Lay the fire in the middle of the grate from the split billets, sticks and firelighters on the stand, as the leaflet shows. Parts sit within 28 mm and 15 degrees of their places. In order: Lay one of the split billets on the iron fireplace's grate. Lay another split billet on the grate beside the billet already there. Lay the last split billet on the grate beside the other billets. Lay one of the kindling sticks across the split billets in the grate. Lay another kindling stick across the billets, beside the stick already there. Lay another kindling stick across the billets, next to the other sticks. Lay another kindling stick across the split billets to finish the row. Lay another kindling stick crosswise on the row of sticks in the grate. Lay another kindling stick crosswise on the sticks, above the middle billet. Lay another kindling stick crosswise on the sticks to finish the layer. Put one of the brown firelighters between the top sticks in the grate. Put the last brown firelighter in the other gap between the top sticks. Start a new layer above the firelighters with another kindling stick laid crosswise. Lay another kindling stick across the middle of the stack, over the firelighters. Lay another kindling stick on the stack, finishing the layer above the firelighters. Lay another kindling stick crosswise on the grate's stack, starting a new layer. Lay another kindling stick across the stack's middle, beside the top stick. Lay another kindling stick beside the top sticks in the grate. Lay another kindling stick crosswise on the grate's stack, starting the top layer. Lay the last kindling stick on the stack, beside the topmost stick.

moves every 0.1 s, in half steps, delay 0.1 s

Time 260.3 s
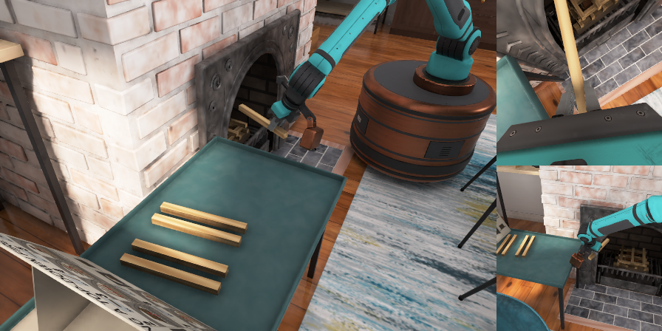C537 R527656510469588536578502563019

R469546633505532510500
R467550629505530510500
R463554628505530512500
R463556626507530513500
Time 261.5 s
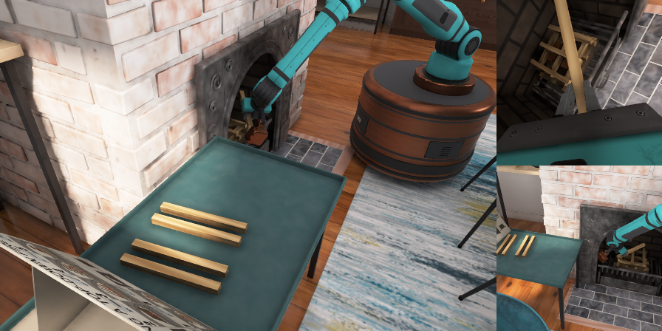C537 R505684572473577558596520519019

R416558592511526535500
R408556576509526537500
R401550563509526539500
R396542551507526539500
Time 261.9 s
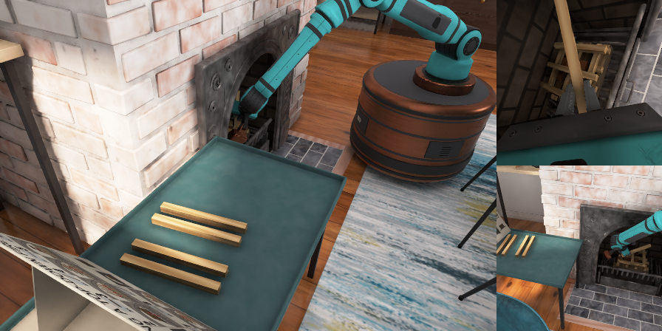C537 R490694587469568567593538505019

R391536544507528539500
R389532538503528540500
R387530536499528540500
R387530538491526537500
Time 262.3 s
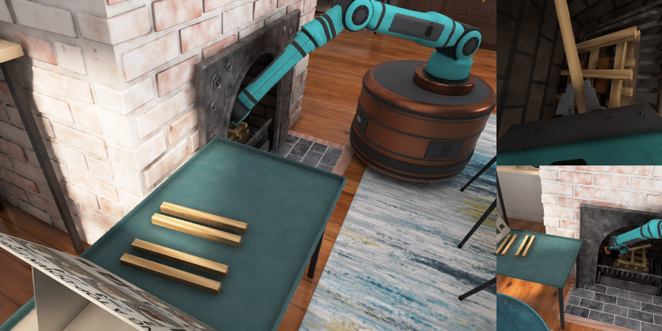C537 R472700595467559574582557491019

R393532539483524534500
R413538538472518525500
R435542534465512517500
R462540523471506509500
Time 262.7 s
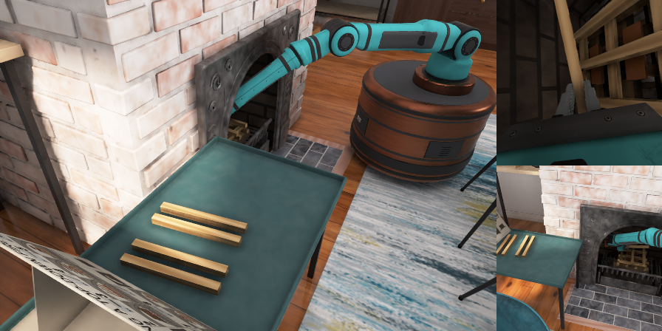C537 R455707601468561572569567473019

R483534512482502504517
R496524504492500501500
hold
hold
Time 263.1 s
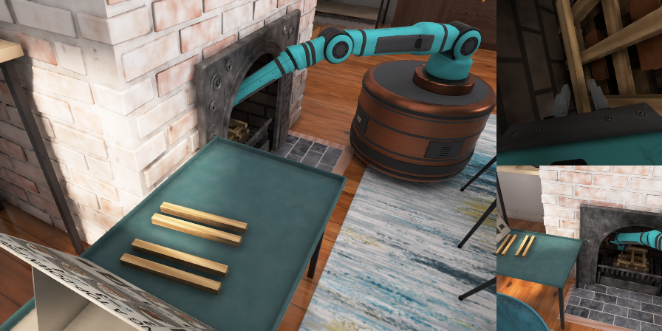C537 R451713603468568566567566465036

R504496498
R509484487
R518472476504500500500
R538456471516498497500
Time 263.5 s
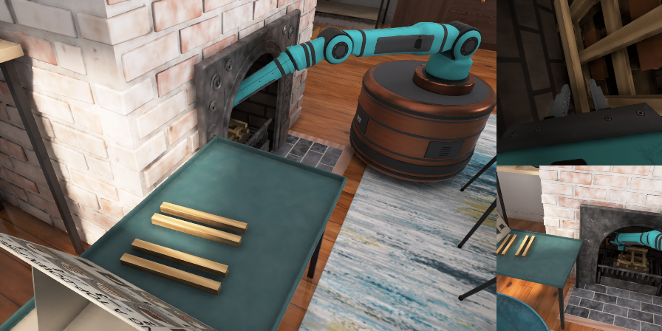C537 R452712603468568566567566465036

R560450471529496491500
R584452473535490483500
R598460473532484473500
R606468477521480468500
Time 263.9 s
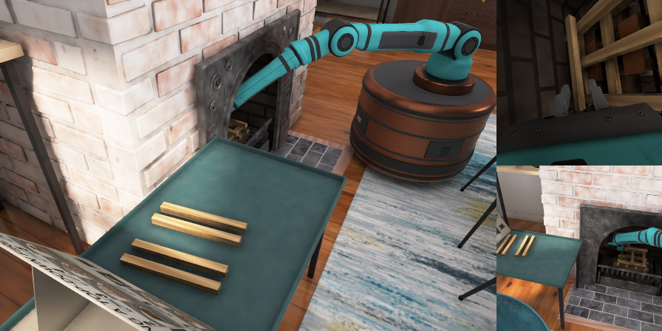C537 R461705598469560574572566478036

R601476481513480467500
R573484486506486475500
hold
R516500499
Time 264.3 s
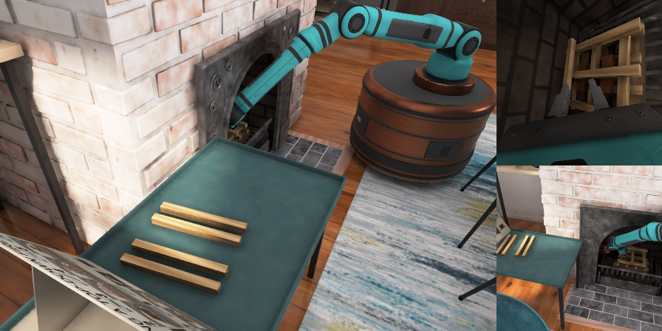C537 R476700595470558575583555491036

hold
hold
hold
hold
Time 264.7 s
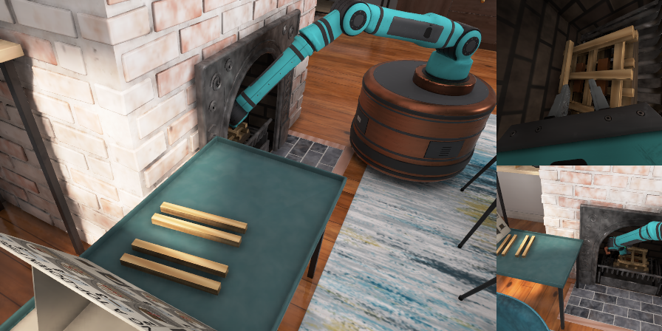C537 R477701594471559575584553491036

hold
R500498500
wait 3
R525488492501488490497
R548476480502476480497
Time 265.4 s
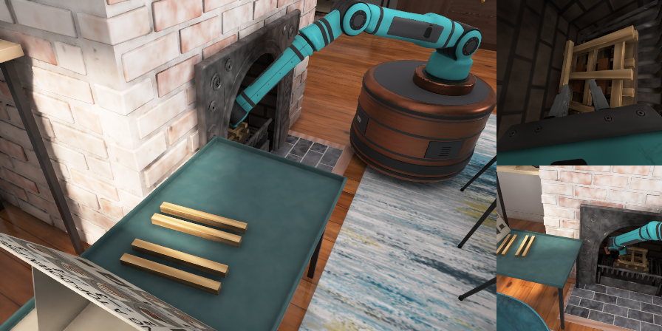C537 R477701594471559575584553491035

R567460466504466472500
R574452455503464470500
R575450443503464470500
R574448429501464470500
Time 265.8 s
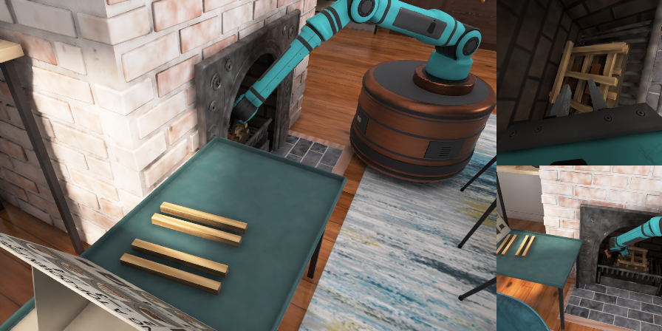C537 R487694589466562571591540509033

R569444414499464470500
R563438398498466472500
R557436389496468474500
R554436381496470476500
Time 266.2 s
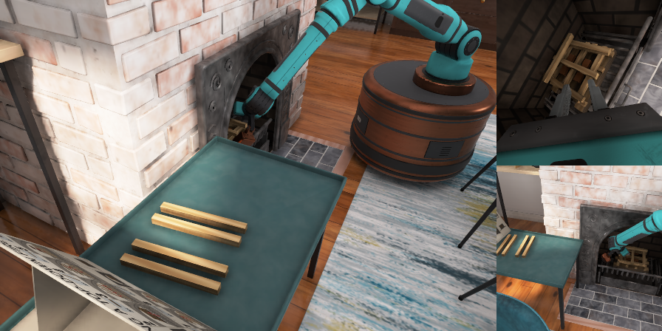C537 R498685575463568563593524528033

R549438377494470478500
R547438375492472479500
R545438376492472481500
R543438374490472481500
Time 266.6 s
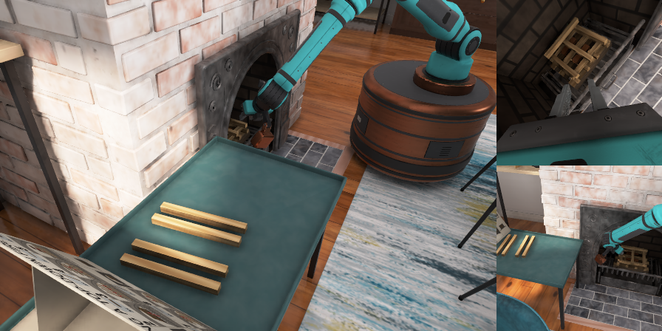C537 R507675555462574555589514544033

R543440372490472483500
R543440374490472483500
R543444372491472485500
R543444372491472485500
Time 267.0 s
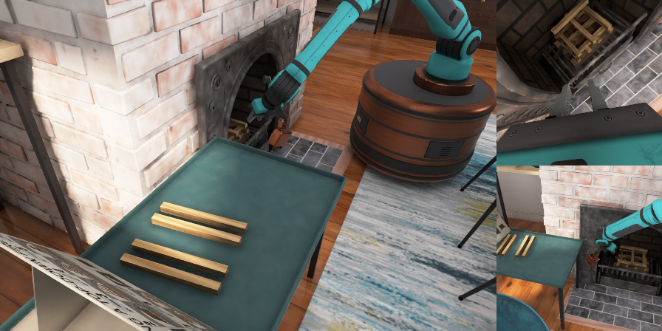C537 R514665534461581545582507557033

R543450368493472485500
R541454368493472487500
R538462364495474488500
R536468362495474490500
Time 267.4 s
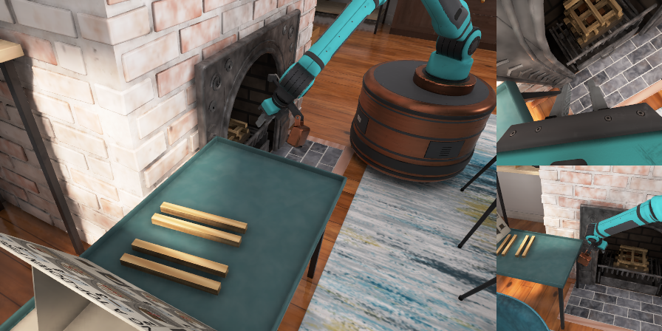C537 R521657512462586535572503570033

R536478360497476490500
R536484360497476492500
R534490361497478494500
R534494361499478494500
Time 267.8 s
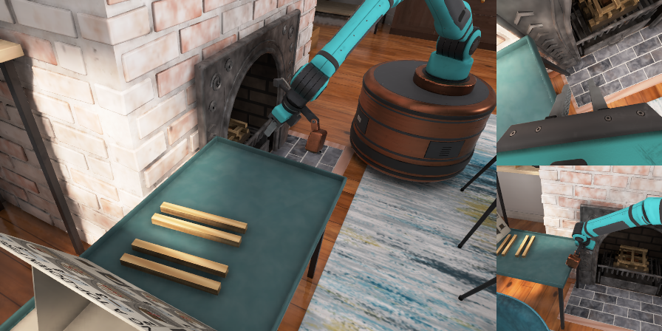C537 R527653489462588528561501579033

R532494359499478494500
R532496359500476496500
R534496359498476496500
R536498360498476496500
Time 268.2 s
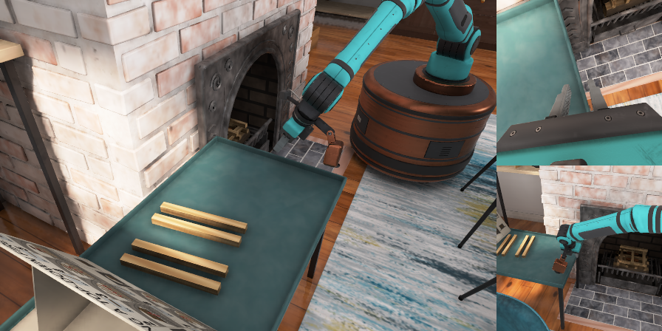C537 R532652465462589523550499586033

R536498360498476496500
R536500362498476498500
R535498372498478498500
R531498391498480500500
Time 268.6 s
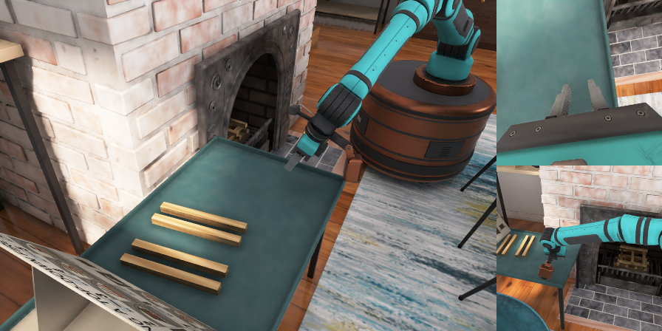C537 R538651442461591517538499592033

R520500430
R511500465
R505500488498498500500
hold
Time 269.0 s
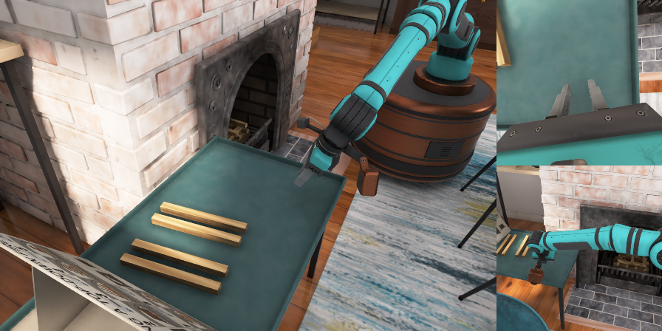C537 R541651430460591514532499595033

hold
R502500502
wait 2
R502500502
hold
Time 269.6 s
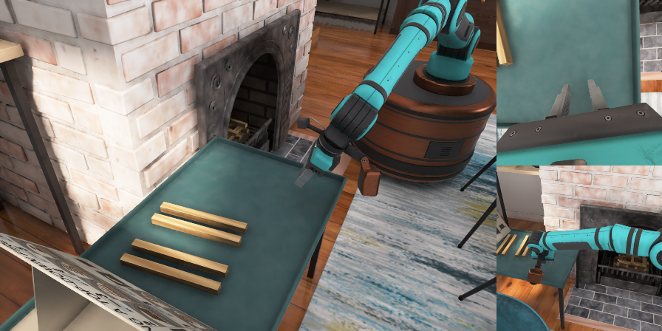C537 R541651430460591513531500595033

hold
B500498500
B499493500
B498486500
R502502502 B497478500
B496471500
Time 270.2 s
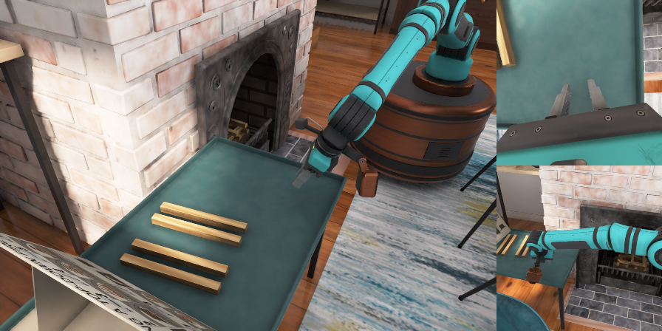C537 R538651427460591513531500595033

B495465500
B495459501
B494453501
B492449500
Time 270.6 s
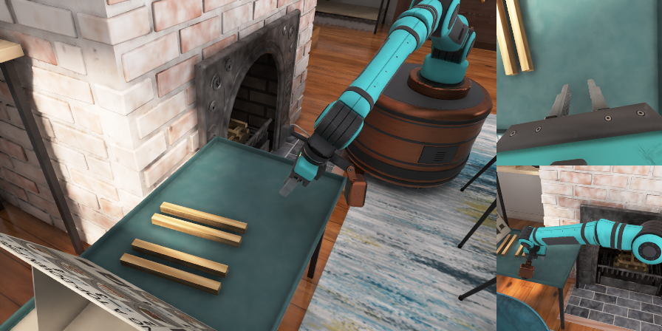C537 R527650416460591513531500595033

B491447499
B492445499
B493444500
B494444501
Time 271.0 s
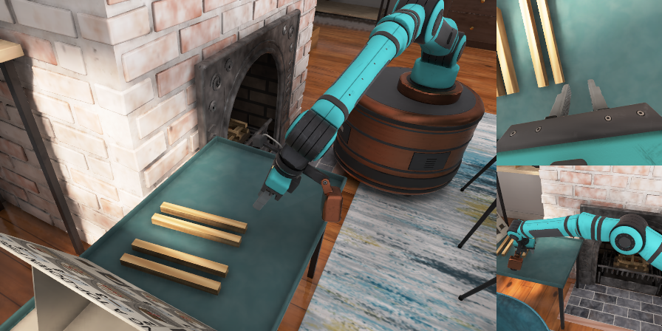C537 R508649403460591513532501595033

B494445501
B494447501
B494451501
B494455501
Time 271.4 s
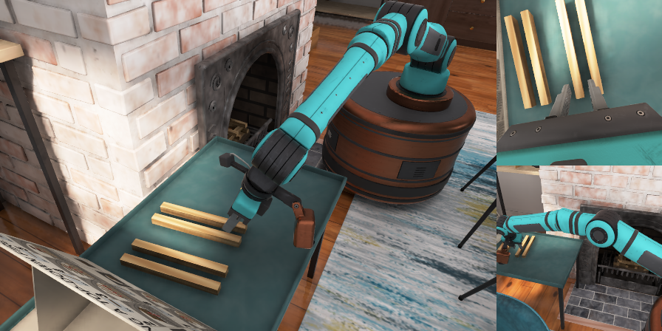C537 R492650385460591513531500595033

B494460500
B495465501
B497473501
B498481500
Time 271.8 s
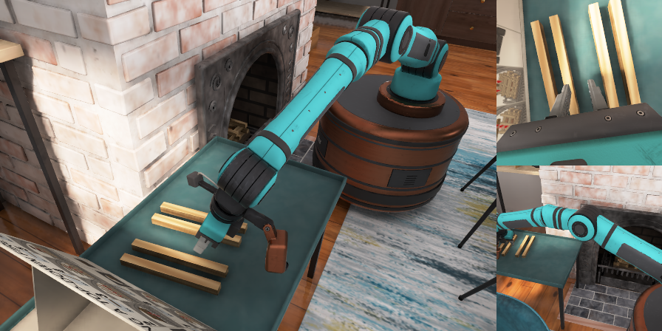C537 R479653374461591513531499595033

B499488500
hold
hold
hold
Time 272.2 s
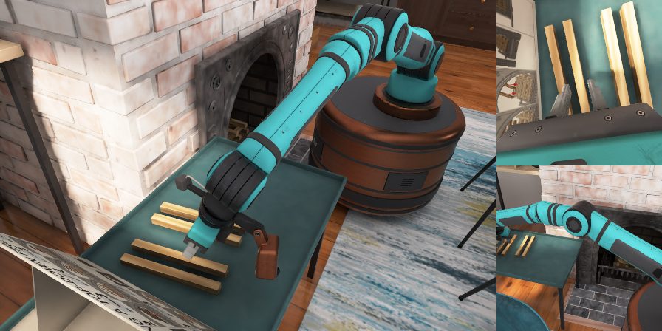C537 R476651371460591513531500595033

hold
hold
R504522502
R504542502
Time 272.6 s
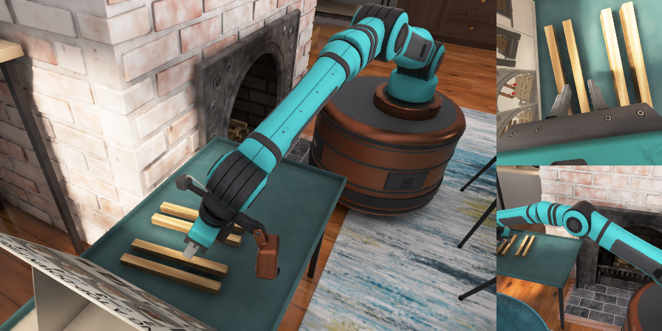C537 R476651371460591513531500595033

R504554502
R504552502500500502500
R504540502
R504532502
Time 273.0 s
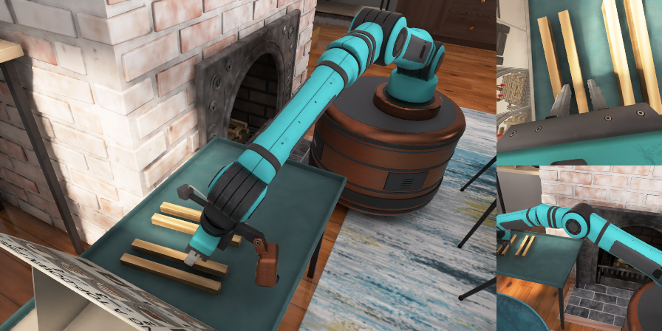C537 R476659371460591513531500595033

R502520500
hold
hold
R502500502500500500477
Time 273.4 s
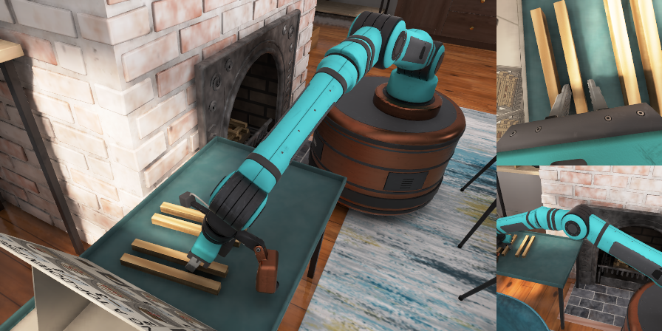C537 R477663371460591513531500595033

hold
hold
hold
R500496500
R500482502
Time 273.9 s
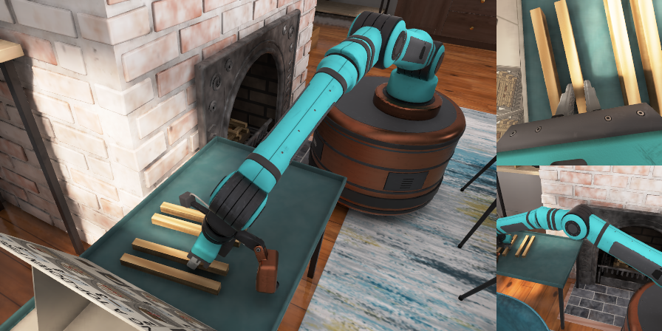C537 R477663371460591513531500595019

R499466506500502500500
R496452522500504500500
R488448543500508500500
R478452574502514502500
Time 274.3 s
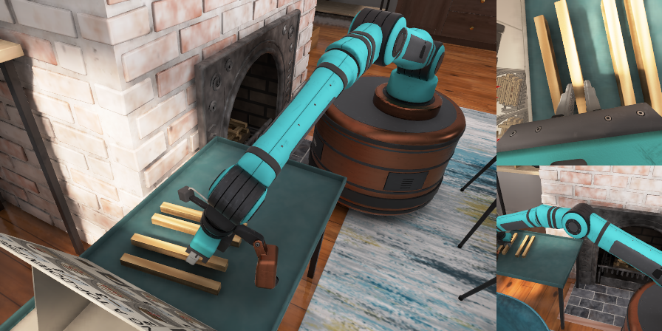C537 R476657373460591514532500595019

R471458599504518502500
R468474617504522502500
R465486624504524502500
R470498615502522500500
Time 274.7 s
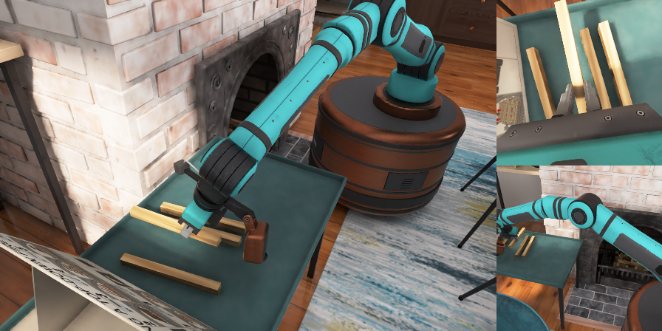C537 R471651389461590519542499591019

R475506601502518500500
R484504566502512500500
R493504535
hold
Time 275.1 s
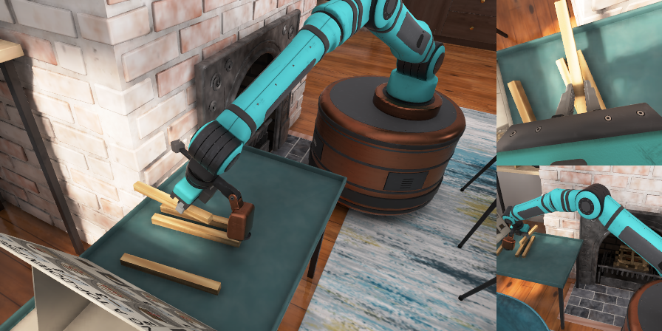C537 R466652404463590524550498586019

hold
hold
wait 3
R502500498
hold
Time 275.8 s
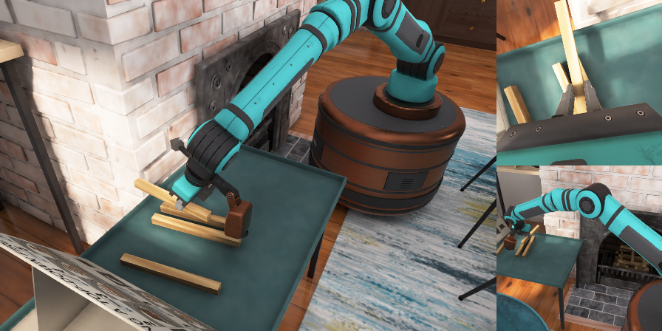C537 R466652405464590524551497586019

hold
hold
hold
B501505500
B501514500
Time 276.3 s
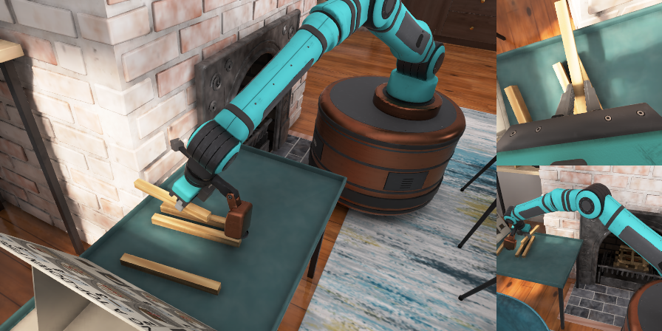C537 R467652405464590524551497586019

B502524500
B503534500
R500500500 B505543501
B506550501
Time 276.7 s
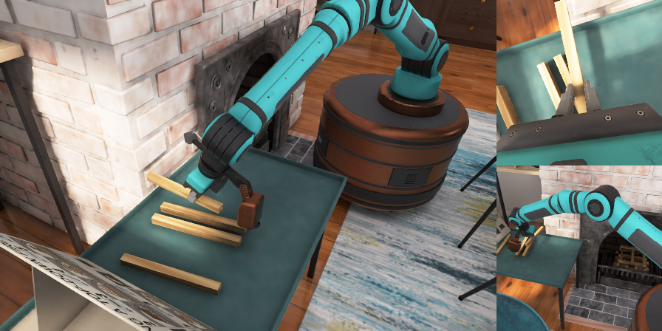C537 R476651415463590524551498586019

B507556501
B507562500
B506566500
B505567500
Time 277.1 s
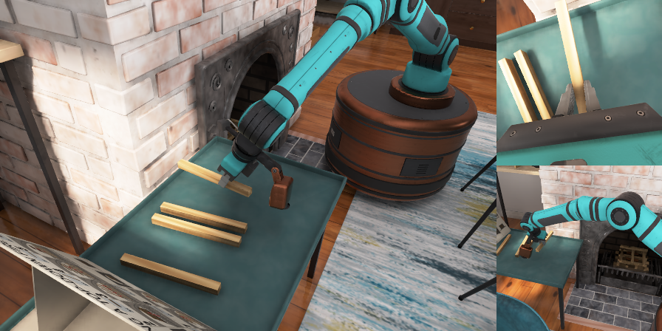C537 R496652432463590524551497586019

B506568500
B506567501
B506565501
B507561499
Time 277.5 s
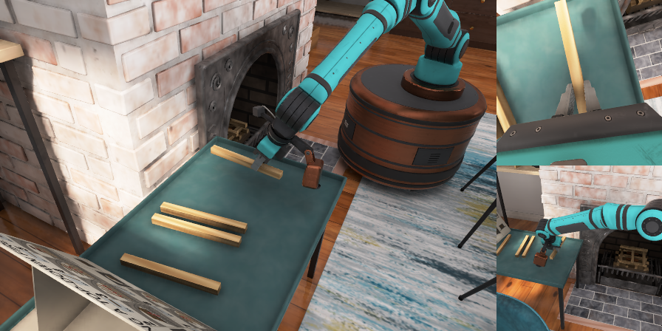C537 R517653451463590525550497586019

B506556499
B504550500
B503542501
B503533501
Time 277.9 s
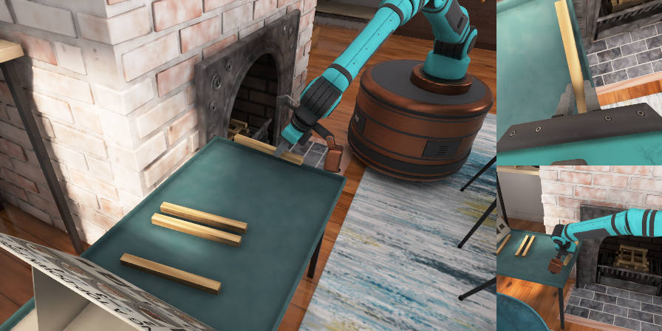C537 R532652467464590524551497586019

B503523501
B502514500
hold
hold
